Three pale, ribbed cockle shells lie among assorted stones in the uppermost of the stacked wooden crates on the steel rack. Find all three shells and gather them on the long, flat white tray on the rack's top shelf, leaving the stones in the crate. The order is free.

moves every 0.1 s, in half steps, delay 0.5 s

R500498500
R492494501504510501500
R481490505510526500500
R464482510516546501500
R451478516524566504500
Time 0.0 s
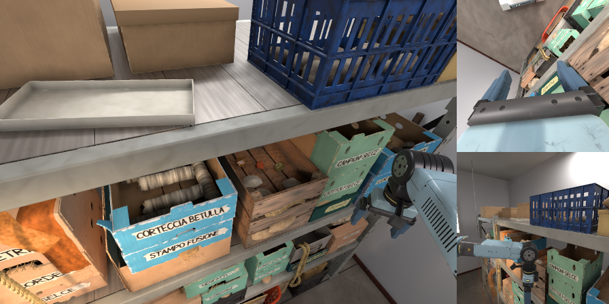C541 R608645339500600500407500537094e582584231

R436474518529582509500
R430470521533592518500
R425468524534594528500
R423466521532594538500
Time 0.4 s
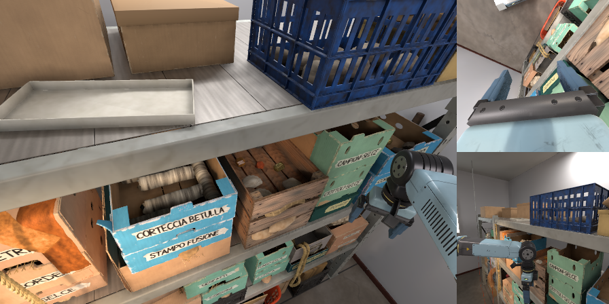C541 R604643340501600506415497553094e581584228

R421466523528592547500
R423464523527588555500
R423464523522582563500
R421464523519578568500
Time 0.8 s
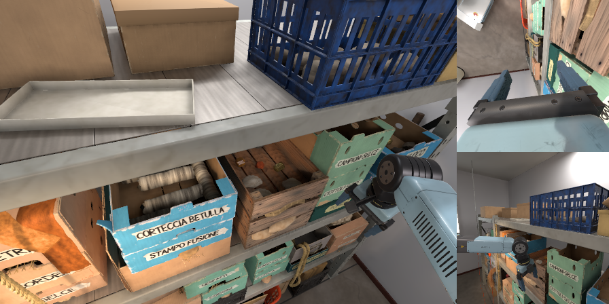C541 R590638345500596528463474589094e578584218

R427468524513570569500
R434468521507558566500
R444472519502546557500
R453476516498536548497
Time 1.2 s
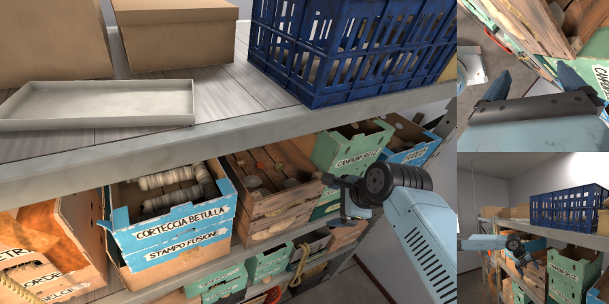C541 R574631350490587549535457583094e575584210

R463480512498526536500
R478486510498516524500
R485490504500508514497
R493494503
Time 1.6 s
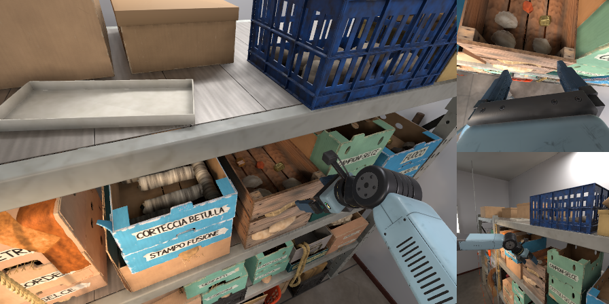C541 R560625355476575561581481555094e573585208

R496496499500500502497
hold
R500498500500500500497
hold
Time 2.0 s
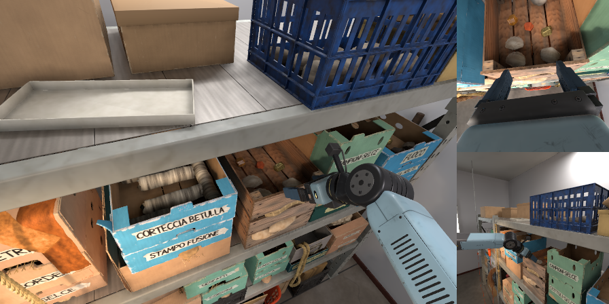C541 R555622357471571564590498543088e573585208

R500498500500500500497
hold
R500498498500500500497
R500496498
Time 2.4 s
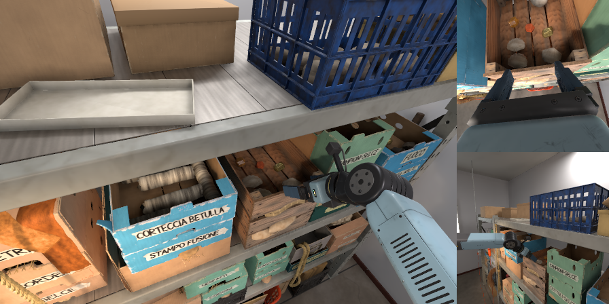C541 R554622357470571564590500543082e573585208

R498494498500500500497
hold
hold
hold
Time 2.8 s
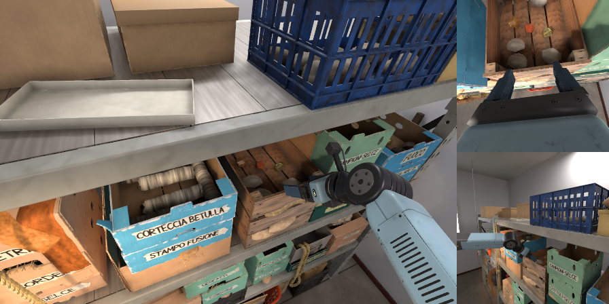C541 R554622357470571564590500543076e573585209

R493494505512486490490
R484488511522472475500
R476484520533458463500
R471482526538452456500
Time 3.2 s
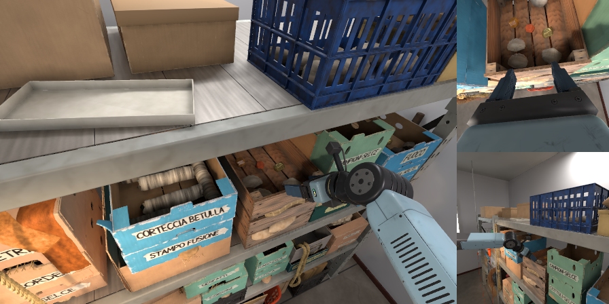C541 R554622357470571564590500543073e573585208

R471486528538452454500
R469490527534456455500
R470496531530460454500
R470500533528462454500
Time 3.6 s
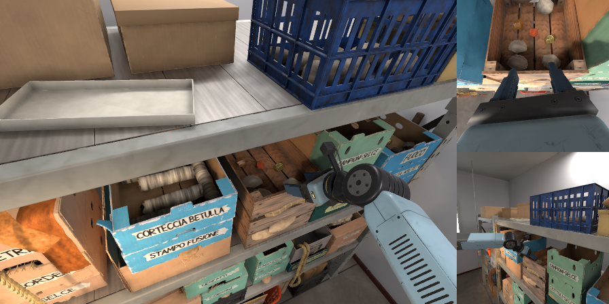C541 R551620359469567568580480557063e574585209

R467506537524462453500
R465512539522464453500
R464520545521462451500
R462522546519460446500
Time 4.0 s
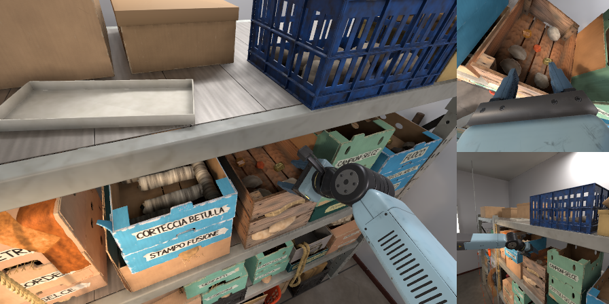C541 R546619365467560572551447568063e575584211

R458528554518458440500
R454532555517456438500
R458532554514456443500
R463530551511458449500
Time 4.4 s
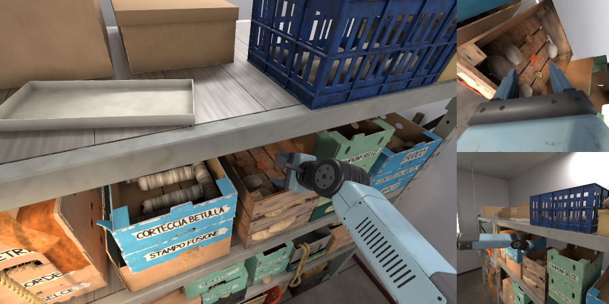C541 R538621374467559574504423564063e577584221

R466528547508460451500
R468528545504460452500
R468526543502460454500
R470524544499458455500
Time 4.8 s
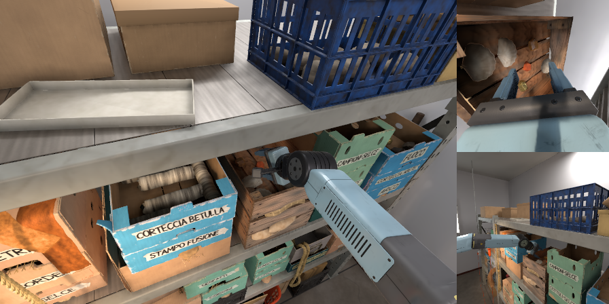C541 R530627384471564571458424550063e577584233

R475522538497460457500
R480522533496462461500
R481518527494464464500
R485518526491462468500
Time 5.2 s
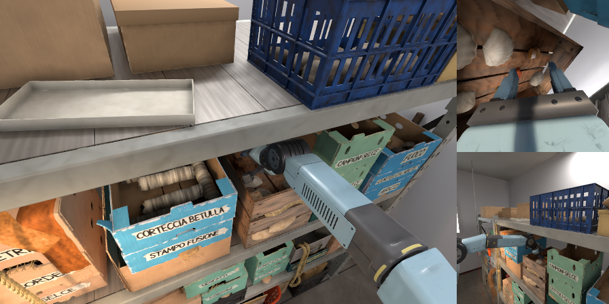C541 R522635395475571565419448526063e576588253

R486516522487460467500
R491514517483460467500
R493510507477460468500
R498506500474462471500
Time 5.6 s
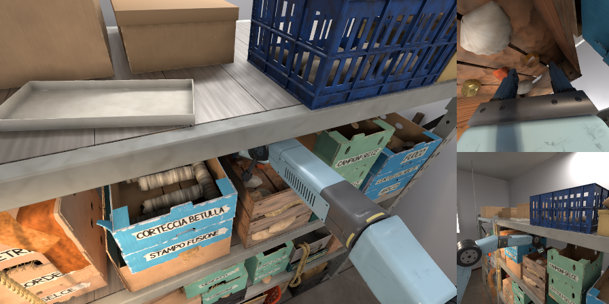C541 R518639402479579558404471504063e575591264

R500502490474462475500
R503498482471464477500
R508494475471464479500
R509492469469462481500
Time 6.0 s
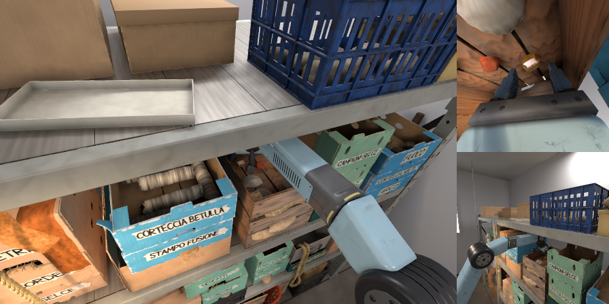C541 R516643406484589543403494477063e573598279

R511488459470460485500
R510488455472460487500
R512490453475460490500
R508496453477458492500
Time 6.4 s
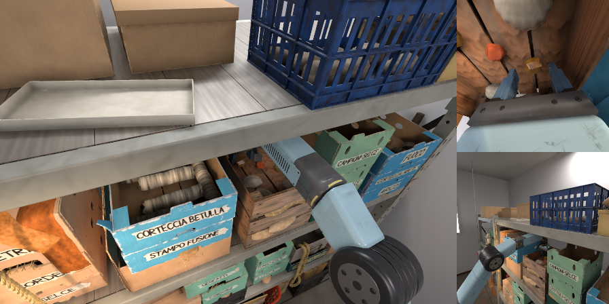C541 R517643404493598518414504449063e568608295

R510502455480456497500
R507504459484456499500
R505504468492466501500
R502504478496476501500
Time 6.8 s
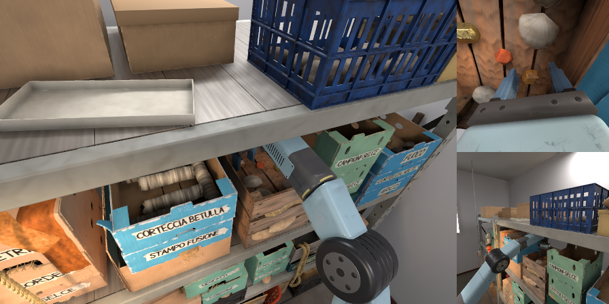C541 R519642395501600498433499426063e566612300

R502500488498486500500
R499500494500494500500
R499500496500498500500
hold
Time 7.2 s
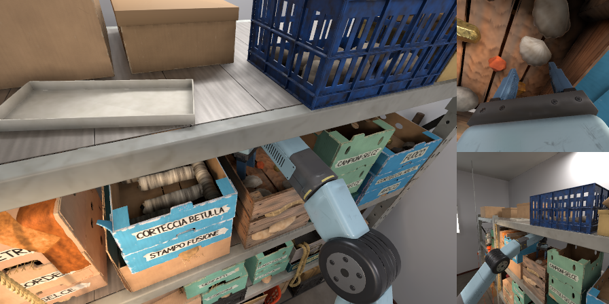C541 R521643387504599488457491410063e568611299

hold
hold
hold
R503502492502484502500
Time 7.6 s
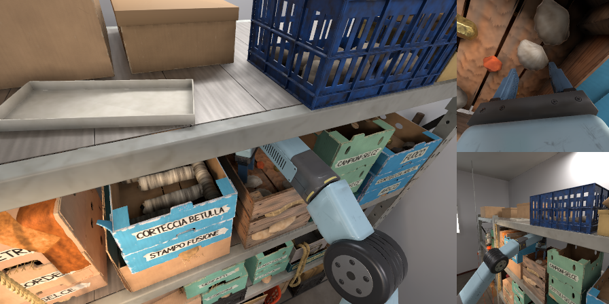C541 R521643385505599487464490407063e569610297

R507508485503468505500
R511510484507458507500
R512512490509458508500
R511510496509466508500
R506506501507476505500
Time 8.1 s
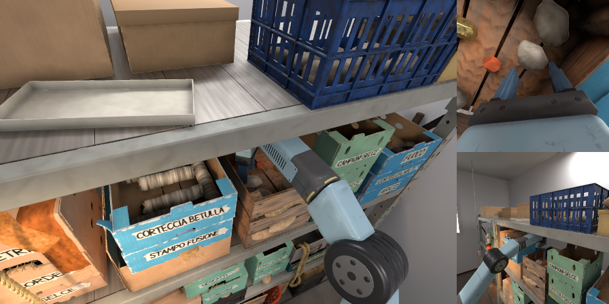C541 R521644385505599487464490407063e569610297

R505502505504488503500
R505500507
R511498506
R513496504500500500486
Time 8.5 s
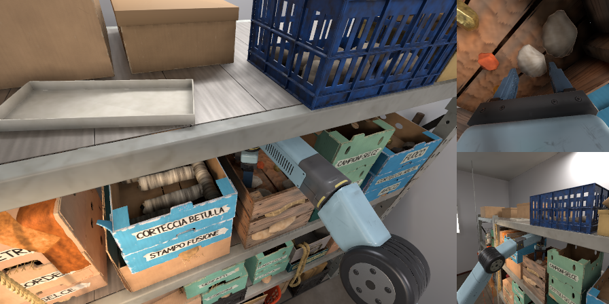C541 R523647383503600493493493400063e576604291

R510496502
hold
hold
hold
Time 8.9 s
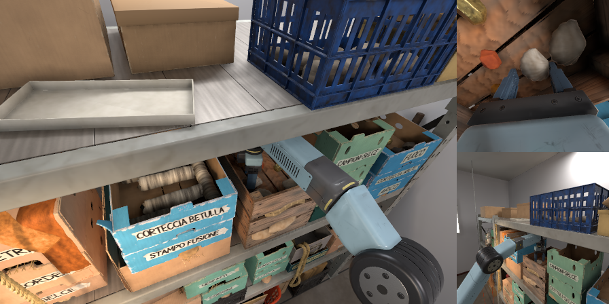C541 R524648384502600496501496400063e577604290

hold
R498498498502502500500
R497500495504512501500
R495500491504524501500
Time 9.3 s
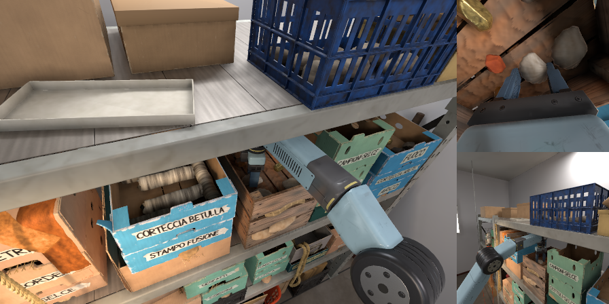C541 R526647385502600496501496400050e578604291

R490502486504534503500
R489502482504540503500
R487502484502546500497
R488502490500550500496
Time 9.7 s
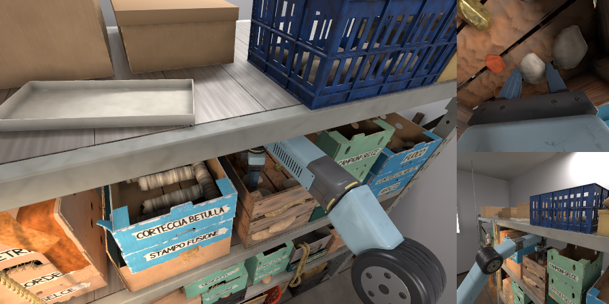C541 R526647384501600497497497400049e578604289

R490502500500554500509
R491502507500556500500
R492504509498558502500
R500498498500496500500
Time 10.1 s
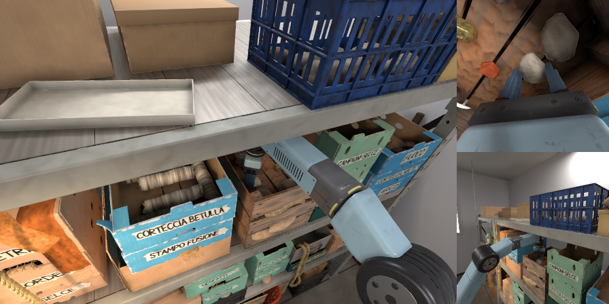C541 R524647382500600500475500403049e577601286

hold
hold
hold
hold
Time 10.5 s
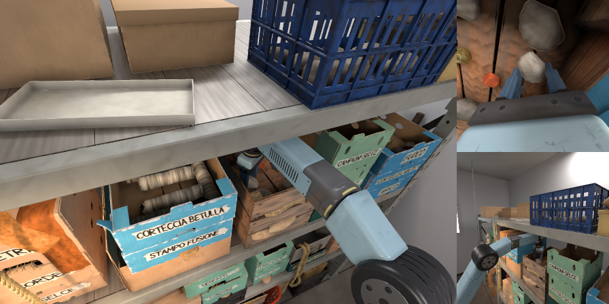C541 R522648383500600500436500423049e573601285

R497502506500530500500
R494504513500560502500
R491504515500566502500
R494504511500560500500
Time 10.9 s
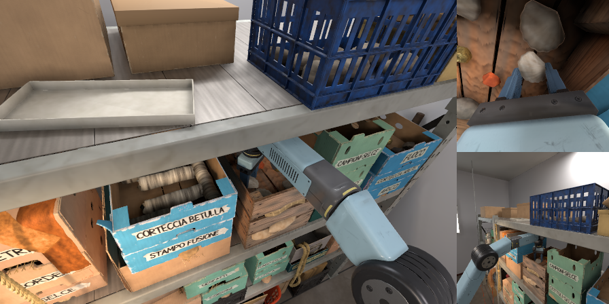C541 R522647382500600501446501416049e574600284

R492504509498558500500
R492504509498558500500
R494504511500558500500
R496504510500556502500
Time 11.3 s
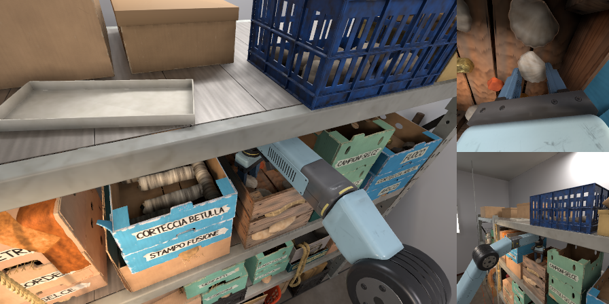C541 R522648384500600501426500433049e573601285

R498504510500554502500
R498504510500554502500
R500502510500558500500
R502504511500562500500
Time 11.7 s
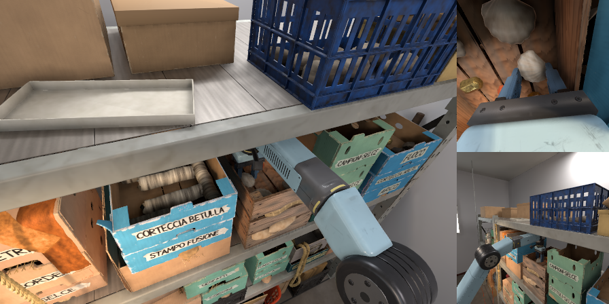C541 R521648386501600500405501468050e569602287

R504504511500564502500
R507502509502564502500
R509504508502560500500
R509504506500554500500
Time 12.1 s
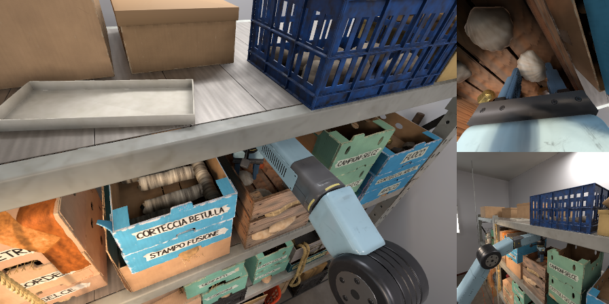C541 R520648388500600500400500507050e567603288

R510504504500552500500
R510504502500550500500
R510504500500540500500
R506506501500528500500
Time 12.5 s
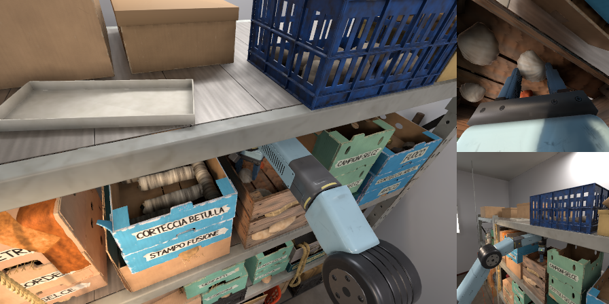C541 R522648390500600500413500550050e564604289

R504506501502518500500
hold
hold
R500506500500502500500
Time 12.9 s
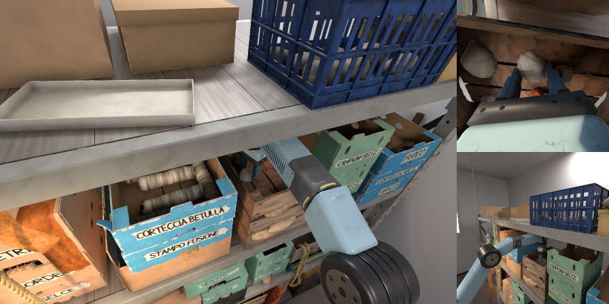C541 R524648391500600500438501579050e563604288

hold
hold
R502504500500508500500
R502504500500512500500
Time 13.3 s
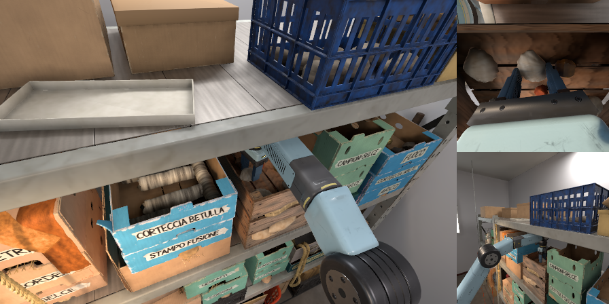C541 R525648391500600500444500583050e563604288

R502502500504510503500
R502500500509504506500
R500498500513502506500
R500496498517500509500
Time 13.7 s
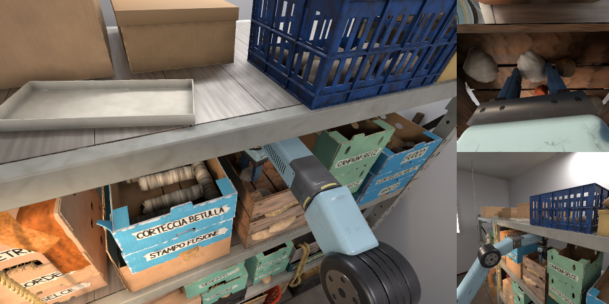C541 R525648391500600500446500584050e563604288

R500494498522500512500
R501494496524500514500
R501492496526500515500
R503492496526500515500
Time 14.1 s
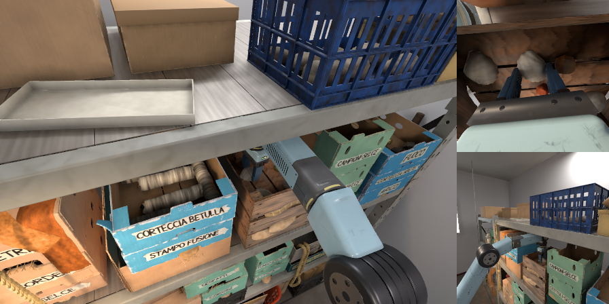C541 R525647391497600505450495586050e564602285

R501492496526500515500
R501492496526500515500
R501492496524500514500
R503492494522500512500
